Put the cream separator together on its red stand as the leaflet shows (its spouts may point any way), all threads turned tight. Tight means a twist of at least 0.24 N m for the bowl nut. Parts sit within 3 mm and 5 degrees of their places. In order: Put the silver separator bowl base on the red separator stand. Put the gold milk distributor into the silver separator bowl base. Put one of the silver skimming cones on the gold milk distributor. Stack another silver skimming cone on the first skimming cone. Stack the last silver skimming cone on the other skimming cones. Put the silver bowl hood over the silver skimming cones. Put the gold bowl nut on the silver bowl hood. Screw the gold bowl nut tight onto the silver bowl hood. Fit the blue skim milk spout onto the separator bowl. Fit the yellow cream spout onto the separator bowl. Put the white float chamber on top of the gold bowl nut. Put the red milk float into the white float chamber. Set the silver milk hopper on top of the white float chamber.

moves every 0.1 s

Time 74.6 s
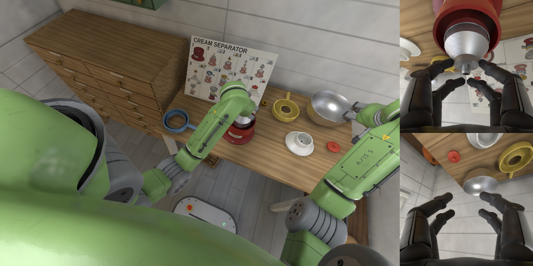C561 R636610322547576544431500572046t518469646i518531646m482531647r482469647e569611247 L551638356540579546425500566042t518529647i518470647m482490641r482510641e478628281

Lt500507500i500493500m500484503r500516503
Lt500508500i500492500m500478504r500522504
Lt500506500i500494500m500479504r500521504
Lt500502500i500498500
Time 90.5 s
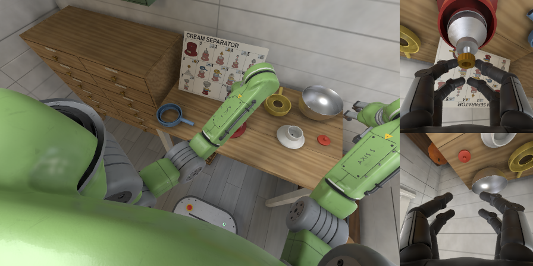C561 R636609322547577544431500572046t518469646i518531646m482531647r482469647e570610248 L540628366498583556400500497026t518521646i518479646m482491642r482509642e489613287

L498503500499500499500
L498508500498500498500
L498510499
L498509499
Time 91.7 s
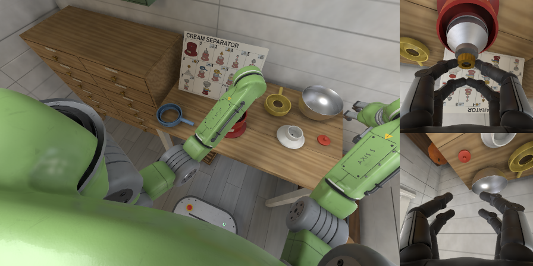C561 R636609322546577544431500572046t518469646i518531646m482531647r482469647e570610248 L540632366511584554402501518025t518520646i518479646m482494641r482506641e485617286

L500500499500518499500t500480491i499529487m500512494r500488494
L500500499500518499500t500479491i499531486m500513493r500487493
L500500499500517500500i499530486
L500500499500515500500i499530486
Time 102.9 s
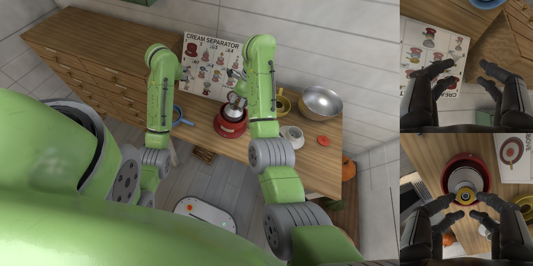C561 R544635360500600500565500576037t518473647i518526646m482515644r482486644e548601287 L473625392500577564400500500042t518529646i518471646m482471647r482529646e464622290

Rt500499500i500501500m500511502
R500499499500498500500t500501500m500507501r500493501
R501499501500485500500m500504501r500496501
R503499503500470500500
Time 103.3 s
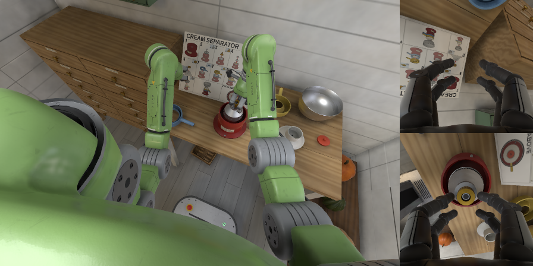C561 R544635360500600500558500581039t518472647i518527646m482526646r482474646e548601288 L473625392500577564400500500042t518529646i518471646m482471647r482529646e464622290

R504499505500456500500
R503499506500447500500
R501500506500443500500
R499499507500442500500
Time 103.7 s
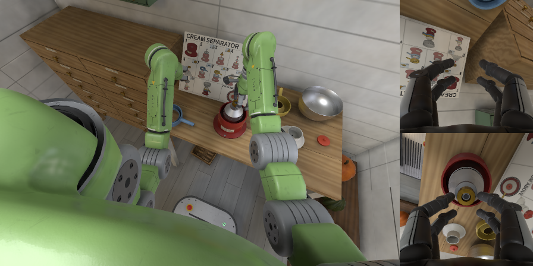C561 R545636363500600500491500600039t518472647i518527646m482527647r482473646e548597289 L473625392500577564400500500042t518529646i518471646m482471647r482529646e464622290

R497498507501442500500
R496499506501442500500
R495500504500442500500
R493499503500443500500
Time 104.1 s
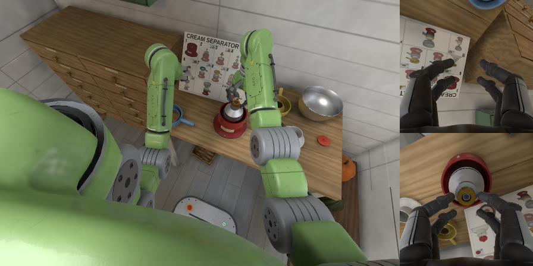C561 R543635366500600500420500559039t518472647i518527646m482527647r482473646e547592291 L473625392500577564400500500042t518529646i518471646m482471647r482529646e464622290

R492499501500443500500
R492499500500442500500
R492499498500442501500
R492499496500442501500
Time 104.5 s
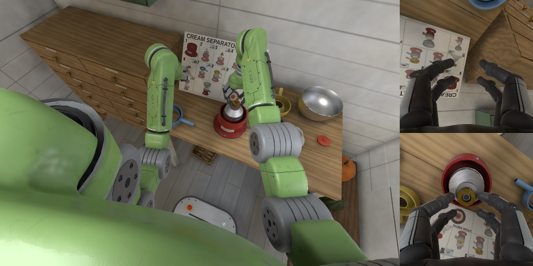C561 R540636367500600500402500480039t518472647i518527646m482527647r482473646e546588291 L473625392500577564400500500042t518529646i518471646m482471647r482529646e464622290

R493499494500442500500
R494499493501443500500
R495499492500443500500
R496499491500442500500e499500495
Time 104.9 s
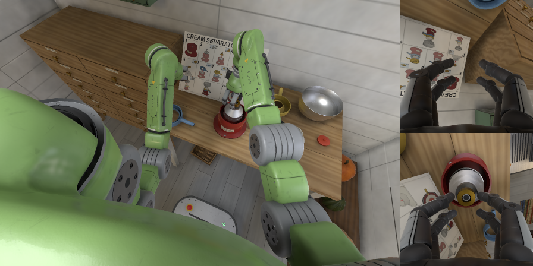C561 R537635365500600500449500414039t518472647i518527646m482527647r482473646e545585288 L473625392500577564400500500042t518529646i518471646m482471647r482529646e464622290

R498499490500442500500e499505495
R500500490500442500500e500504493 Le500502502
R502499490500442500500e501502494
R504500490500442500500e502503494
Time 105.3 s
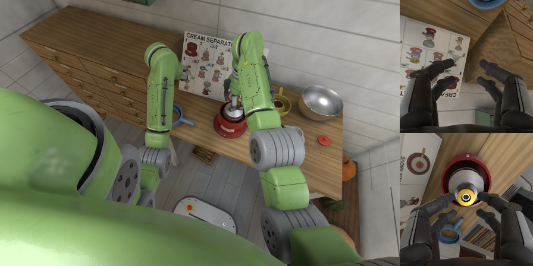C561 R537635361500600500530500405039t518472647i518527646m482527647r482473646e544586285 L473624392500577564400500500042t518529646i518471646m482471647r482529646e464622290

R506499491500442500500e503500494 Le500500501
R507499492500442500500e503500496
R508500494500442500500e504502498
R508499496500443500500e504499498 Le500501501
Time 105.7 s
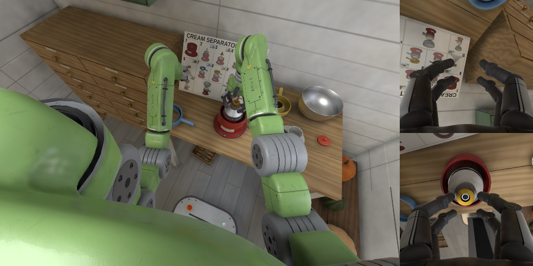C561 R539635358500600500591500458039t518472647i518527646m482527647r482473646e546587283 L473624392500577564400500500042t518529646i518471646m482471647r482529646e464622291

R507499497500450500500e503498500
R506499498500460500500e503499501
R504500498500477500500e502501502
hold
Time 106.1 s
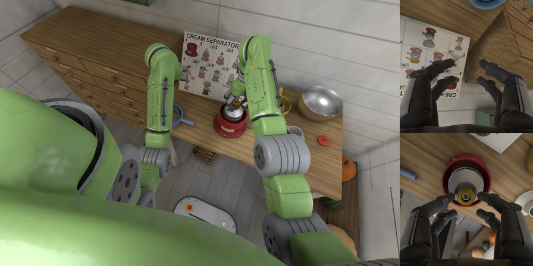C561 R541635358500600500599500514039t518472647i518527646m482527647r482473646e547587282 L473624392500577564400500500042t518529646i518471646m482471647r482529646e464622291

R501499498500499500500
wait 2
Rt500503500i500498500m500497500r500502500
Rt500505500i500492500m500495500r500505500
Rt500505500i500490500
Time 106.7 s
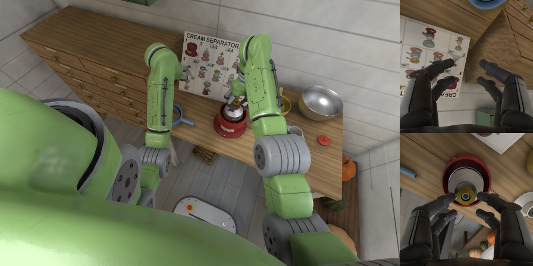C561 R542635358500600500599500515034t518475647i518525646m482525647r482474646e547587282 L473624392500577564400500500042t518529646i518471646m482471647r482529646e464622291

Rt500505500i500496500m500495500r500505500
Rt500505500i500501500m500495500r500505500
Rt500501500i500501500m500495500
Rt500505498i500491497m500494498r500506498
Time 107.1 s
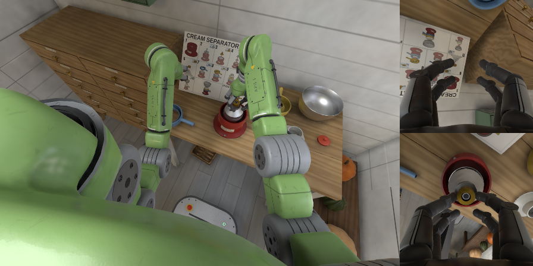C561 R541635358500600500599500515029t518478647i518523647m482519647r482480646e547587282 L473624392500577564400500500042t518529646i518471646m482471647r482529646e465622291

Rt500513495i500477492m500483493r500517493
Rt500522491i500467485m500474487r500527487
Rt500523490i500467484m500476487r500525487
R500499499500502500500t500525489i500466484m500483491r500517492
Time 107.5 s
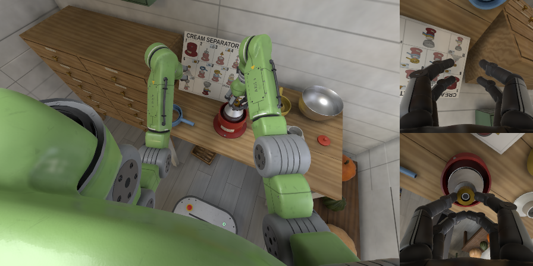C561 R541635358500600500599500515025t518479647i518520646m482505641r482495641e547587282 L473624392500577564400500500042t518529646i518471646m482471647r482529646e464622291

R498499499500516500500t500524490i500468485m500485493r500514493
R495499499500532500500t501523491i500469486m500486494r500513494
R493499500500546500500t501522491i500470487m500487494 Le500497499
R493499502500555500500t501521491i500471487m500488494r500512494
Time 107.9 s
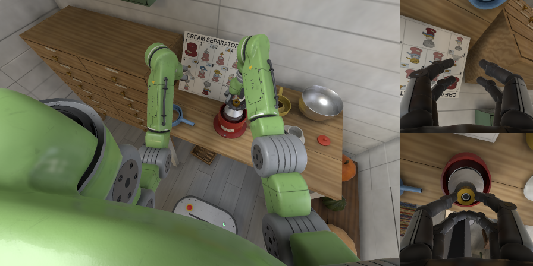C561 R540635358500600499597500475024t518479646i518520646m482505641r482494641e546589283 L473624392500577564400500500042t518529646i518471646m482471647r482529646e464622291

R493499504501560500500t500520492i500472488m500490495r500510495
R494499505501561500500t500519493i500474489m500491496r500509496
R496499506500561500500t500518493i500474490m500492496r500508496
R498499507500561500500t500517494i500475491r500507497
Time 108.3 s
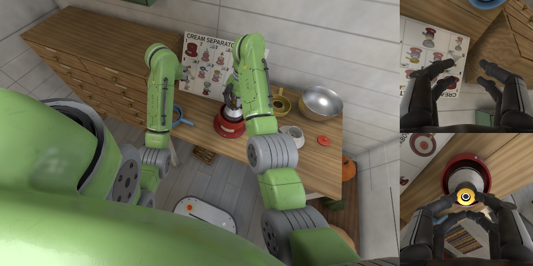C561 R537635360500600500543500410025t518479647i518520646m482505642r482494642e545593286 L473624392500577564400500500042t518529646i518471646m482471647r482529646e465622290

R500499508500561500500i500476491m500493497
R502499508500561500500t500516494m500494497r500506497
R504500507500561500500i500477491
R506500507501561499500t500515495i500479492m500496498r500504498
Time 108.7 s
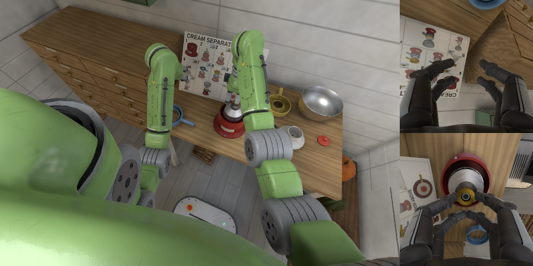C561 R537635364500600499458499409025t518479647i518520647m482506642r482494642e544595291 L474624392500577564400500500042t518529646i518471646m482471647r482529646e465622290

R507500505501561499500t500514495
R509499504500561500500i500480493m500497499r500503499
R510500502500561500500
R510500500500560500500r500503499
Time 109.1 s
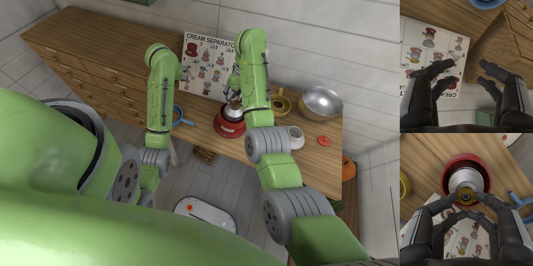C561 R540635367500600500403500475025t518479647i518521647m482506642r482493642e546598294 L474624392500577564400500500042t518529646i518471646m482471647r482529646e465622290

R510499498501560500500t501513496i500481493m500498499r500502499
R510499496500561500500
R509500494500561500500t501512496
R508500492500561500500t500512496i500482494m500499499r500501499
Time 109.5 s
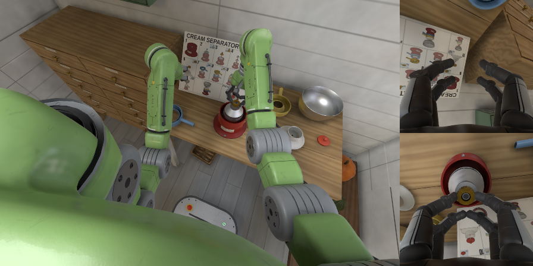C561 R543635366500600500419500558025t519479647i518521647m482506642r482493642e547601294 L473624392500577564400500500042t518529646i518471646m482471647r482529646e464622290

R507499490500560500500t500511496i500483494r500501500
R505499489500560500500i500484495m500500499r500500501
R503500489500561500500m500499500
R501500489500561500500i500483494r500501499
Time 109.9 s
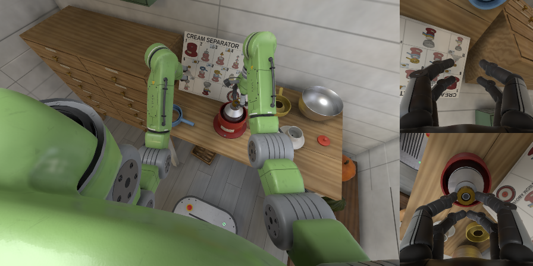C561 R545635363500600501493499600026t518479647i518521647m482507642r482492643e548601290 L473624392500577564400500500042t518529646i518471646m482471647r482529646e464622290

R498500489500561500500
R497500490500557500500
R498500493499536500500
R499499497499514500500
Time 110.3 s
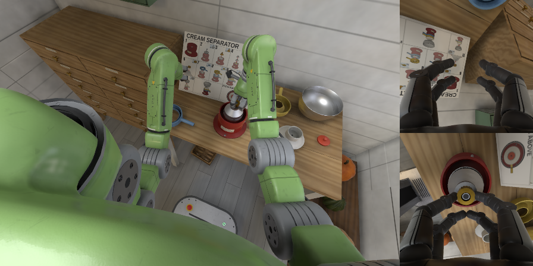C561 R544636360500600500562500578026t519479647i518521647m482507642r482492642e548601288 L473624392500577564400500500042t518529646i518471646m482471647r482529646e464622290

Re501487496
Rt500512496i500482494m500498499r500502499
Rt500510497i500486495
Rt500503499i500495499m500499500r500501500
Rt500499500i500501500m500501500r500499500
Rt500499500i500501500m500502500r500498500
Rt500498500i500502500m500503500r500497500
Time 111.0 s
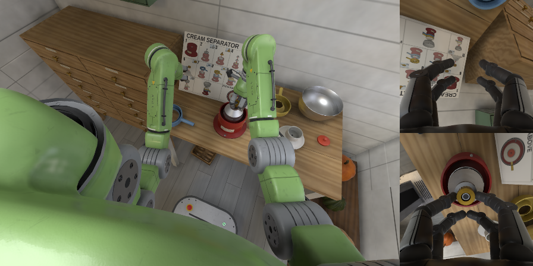C561 R544636360500600500564500577029t518477647i518522647m482508642r482491642e548601288 L473624392500577564400500500042t518529646i518471646m482471647r482529646e464622290

Rt500498500i500502500m500503500r500497500
Rt500494500i500505500m500509502r500491502
Ri500506500m500514503r500487503
Rt500498499i500504499m500515503r500486503
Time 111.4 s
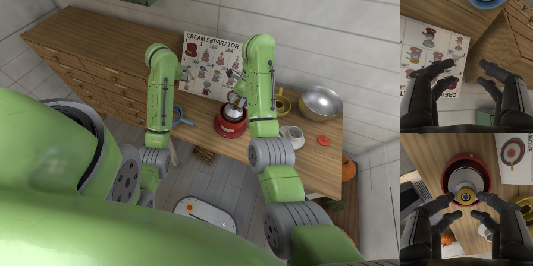C561 R544636360500600500564500577039t518472647i518527647m482518644r482482644e548601288 L473624392500577564400500500042t518529646i518471646m482471647r482529646e464622290

Rm500511502r500490502
R501499498501498500500m500507502r500494502
R502499500500485500500r500496501e501494499 Le500501501
R503500503500470500500
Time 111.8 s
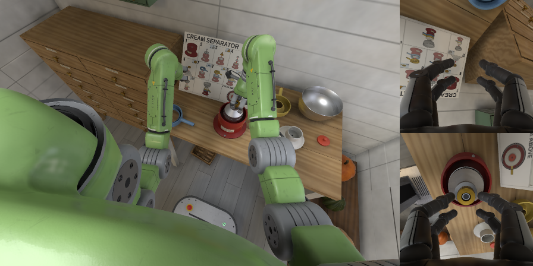C561 R545636360500600500552500585039t518473646i518528646m482527647r482474646e548601287 L473625392500577564400500500042t518529646i518471646m482471647r482529646e464623290

R503500505500456500500m500501500
R502500506500447500500i500499500
R501498507500443501500
R499499507500442501500
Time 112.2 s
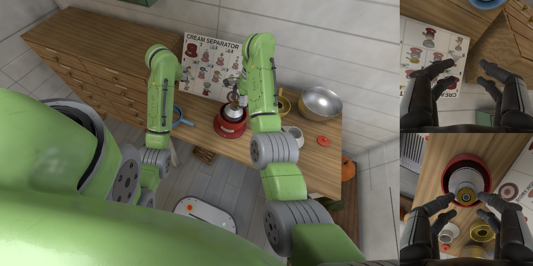C561 R545637363500600499479501598038t518473646i518527646m482527647r482473646e548596289 L473625392500577564400500500042t518529646i518471646m482471647r482529646e464623290

R498499507501442500500
R496498506501443500500
R494499504500443500500
R493499503500442500500
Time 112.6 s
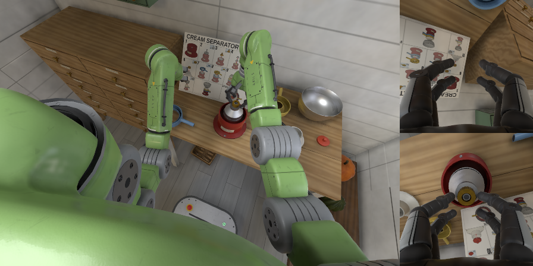C561 R543636366500600500413500550038t518473646i518527646m482527647r482473646e547591291 L473625392500577564400500500042t518529646i518471646m482471647r482529646e464623290

R492499502501442500500
R492499500501442500500
R492499497500443500500
R492499496500443500500
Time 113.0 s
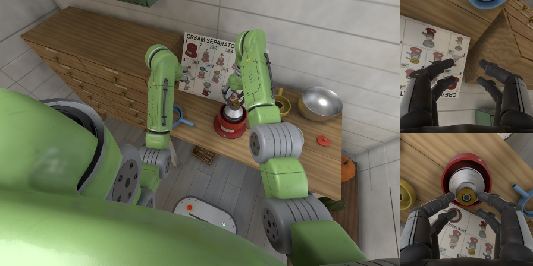C561 R540636367500600500405500469038t518473646i518527646m482527647r482473646e546588291 L473625392500577564400500500042t518529646i518471646m482471647r482529646e464623290

R492499495500443500500
R494499493500442500500
R495499491500442500500e498499496
R497499491500442500500e499504496
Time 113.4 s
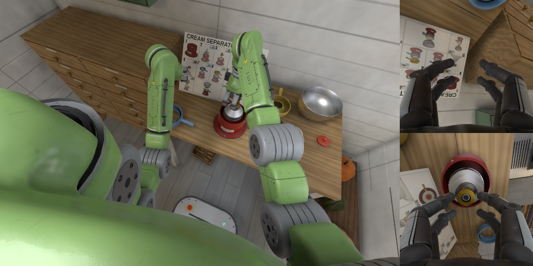C561 R537636364500600500459500409038t518473646i518527646m482527647r482473646e545585288 L473625392500577564400500500042t518529646i518471646m482471647r482529646e464623290

R498500490500442500500
R500499490500442500500e501501494
R502500490500442500500e501502494
R503499490500443500500e502501494 Le500500500
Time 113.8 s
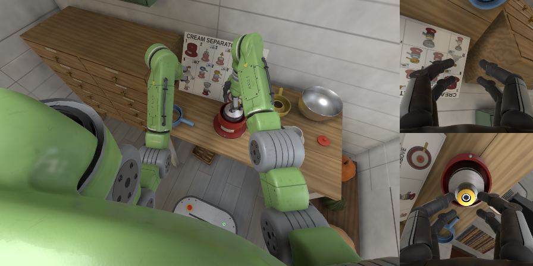C561 R537636361500600500540500409038t518473646i518527646m482527647r482473646e544587285 L473625392500577564400500500042t518529646i518471646m482471647r482529646e464623290

R505499491500442500500e503503496
R507499492500442500500e503503497
R508499494500442500500e504500497 Le500501501
R509499495500444500500e504499499
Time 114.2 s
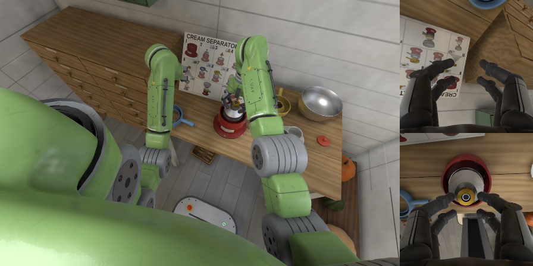C561 R539636358500600500595500469038t518473646i518527646m482527647r482473646e546587282 L473625392500577564400500500042t518529646i518471646m482471647r482529646e464623291

R508500497500451500500e503500501
R506499498500460500500
R504500499500476500500
hold
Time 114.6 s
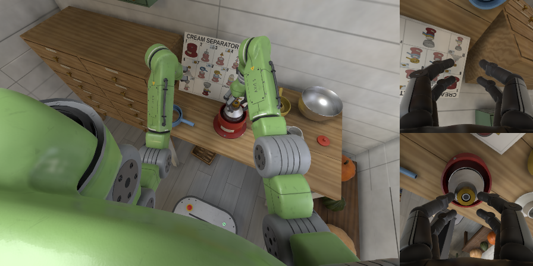C561 R541636358500600500599500516038t518473646i518527646m482527647r482473646e547587282 L473625392500577564400500500042t518529646i518471646m482471647r482529646e464623291

R501499499
hold
Rt500502500i500498500m500497500r500502500
Rt500508500i500492500m500495500r500508500
Rt500509500i500491500r500510500
Rt500504500i500496500m500495500r500504500
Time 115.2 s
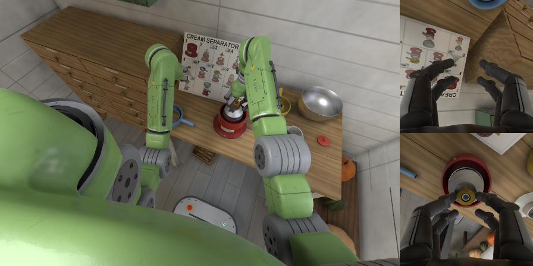C561 R541636358500600500599500515028t518478647i518522646m482524647r482478646e547587282 L473625392500577564400500500042t518529646i518471646m482471647r482529646e464623291

Rt500498500i500501500m500495500r500504500
Rt500501500i500499500m500498500r500500501
Rt500510497i500486496m500489496r500512496
Rt500519493i500474490m500478490r500523490
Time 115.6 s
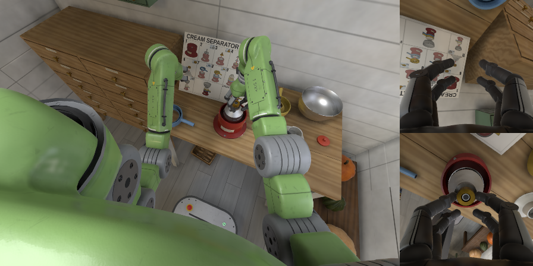C561 R541636358500600500599500515028t518478647i518522647m482519646r482482646e547587282 L473625392500577564400500500042t518529646i518471646m482471647r482529646e464623291

R500499498500502500500t500525489i500467484m500471485r500531484
R498499498500516500500m500479489r500522488
R495499498500532500500t500524490i500467485m500484493r500516492
R494499500500546500500i500468485m500485493
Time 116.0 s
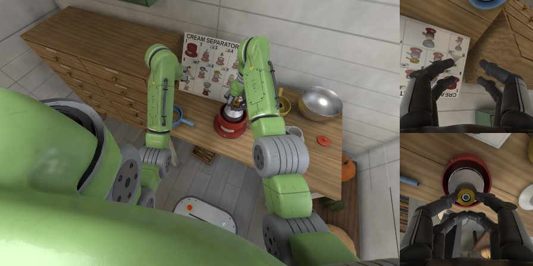C561 R540636358500600500600500493024t518480646i518520646m482506641r482496641e546588282 L473625392500577564400500500042t518529646i518471646m482471647r482529646e464623291

R493499501500555500500t500523491i500469486r500515493
R493499503500560500500t500522491i500470486m500487493r500514493
R494499505500561500500t500520492i500472488m500488495r500512494
R495499506500561500500t500519493i500474489m500490496r500510495
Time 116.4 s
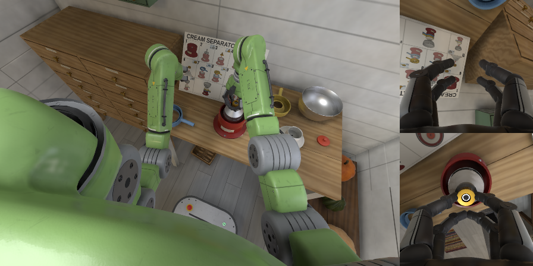C561 R537636360500600500562500421024t518480646i518520646m482506641r482496642e545592285 L473625392500577564400500500042t518529646i518471646m482471647r482529646e465623291

R497499507500560500500t500517493i500475490m500492496r500509495
R499499507501560500500t500517494i500476491m500493496r500508496
R501499507501560499500t500516494i500478491m500494497r500506497
R503499507500561500500
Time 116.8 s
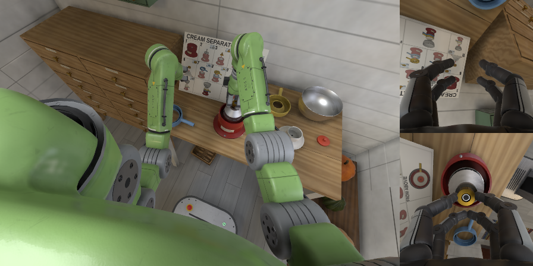C561 R536636363500600500480500402025t518480646i518521646m482507642r482495642e544595289 L473625392500577564400500500042t518529646i518471646m482471647r482529646e465623291

R505499507500561500500t501515495i500479492m500495498r500505498
R507499506500561500500
R508499504500560500500
R509499502501560500500t500514495i500480493m500496498r500504498
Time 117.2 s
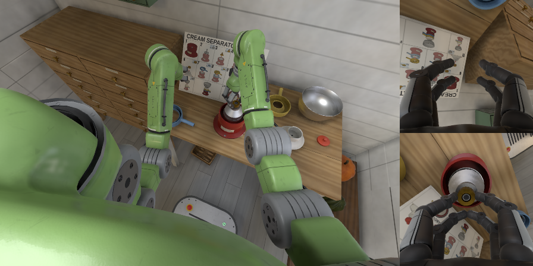C561 R539636366500600499412500453025t519480647i518521647m482507642r482495642e545597293 L473625392500577564400500500042t518529646i518471646m482471647r482529646e465623291

R509499500501561500500t500513495i500481493m500497498r500503498e504502502 Le500501501
R510500498500560500500t500512496i500482494m500498499r500502499
R510500496500560500500i500483494
R509499495500561500500i500482494
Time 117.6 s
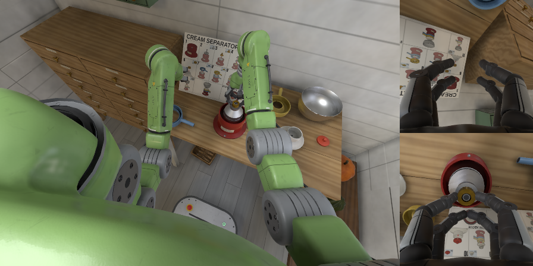C561 R542637366500600500407500537025t518480647i518521647m482508642r482495642e547599293 L473625392500577564400500500042t518529646i518471646m482471647r482529646e465624291

R508499493500561500500
R506499491500560500500
R505500490500560500500
R503500490500560500500i500483494
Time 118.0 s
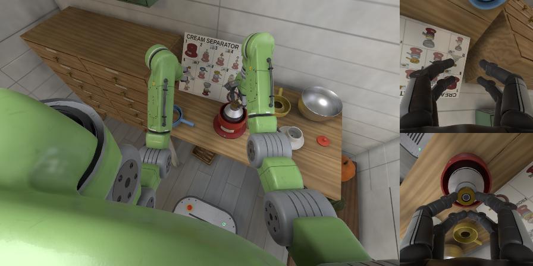C561 R545637364500600500469500595025t518480647i518521647m482508642r482495642e548603292 L473625392500577564400500500042t518529646i518471646m482471647r482529646e464624291

R501499489500561500500t500512496m500498500r500502499
R499499489500561500500
R498500491500557500500
R498500494500536500500
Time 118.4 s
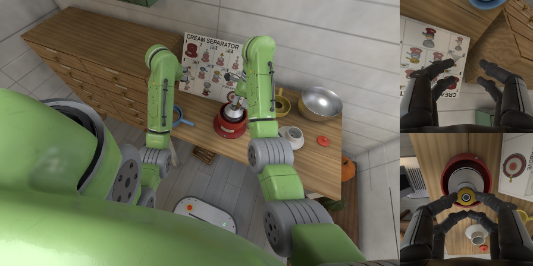C561 R545637360500600500552500586025t518479647i518521647m482508643r482494642e548602288 L473625392500577564400500500042t518529646i518471646m482471647r482529646e465624291

R500499496500514500500
Rt500511497i499484495m500499500r500501500
Ri499485495
Rt500508498i500489497m500500499r500501500
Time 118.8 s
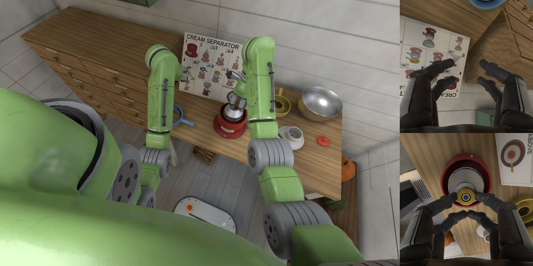C561 R544637360500600500562500579026t518479647i518521647m482508643r482494643e548602288 L473625392500577564400500500042t518529646i518471646m482471647r482529646e465624291

Rt500503499i500496499m500500499r500501500
Rt500500499i500501500m500501500r500500499
Rt500499500i500501500r500499500
Rt500498500i500502500m500502501r500498500
Rt500498500i500502500m500503500r500497500
Rt500495499i500505499m500509501r500491501
Rt500494500i500505500m500513503r500484503
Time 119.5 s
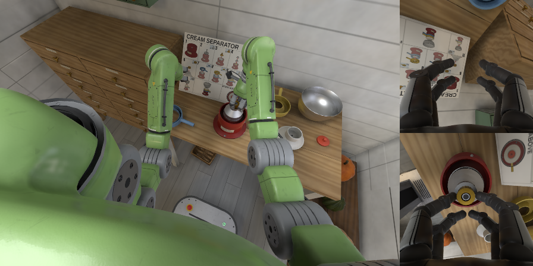C561 R544637360500600500562500579033t518475647i518524647m482512643r482491643e548602288 L473625392500577564400500500042t518529646i518471646m482471647r482529646e464624291

R500499499t500496500i500503500m500513503r500484504
Rt500499500m500510502r500488503
R500499499500497500500m500506501r500493502
R502499500500485500500e501492500 Le500501501
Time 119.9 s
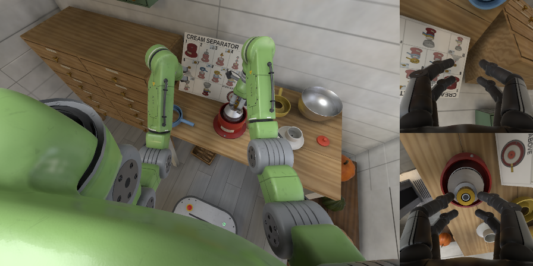C561 R544637360500600500561500579039t518472647i518527647m482525646r482475646e548602288 L473625392500577564400500500042t518529646i518471646m482471647r482529646e464624291

R503499502500470500500m500502501
R503499505500456500500r500498500
R502499507500447500500m500501500r500499500
R501498508500444501500
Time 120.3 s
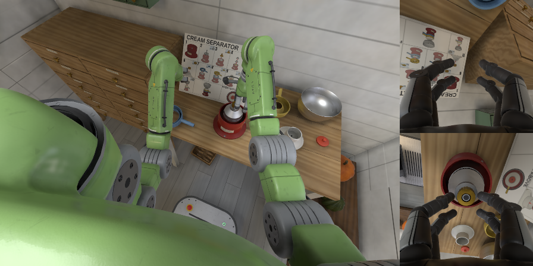C561 R545638362500600500507500600039t518472647i518527647m482527647r482473647e548599289 L473626392500577564400500500042t518529646i518471646m482471647r482529646e464625291

R499499507500443501500
R497499506501443500500
R496499505501443500500
R494499504500443500500
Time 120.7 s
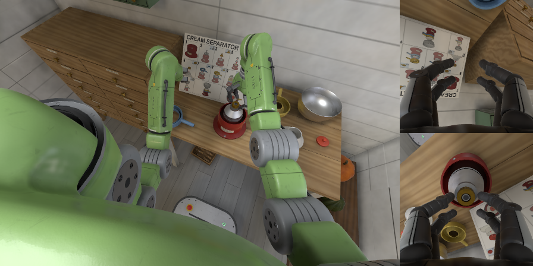C561 R544638365500600500432500573039t518472647i518527647m482527646r482473647e548594290 L473626392500577564400500500042t518529646i518471646m482471647r482529646e464625291

R493499503500442500500
R492499501501443500500
R492499500501443500500
R492499498500443500500
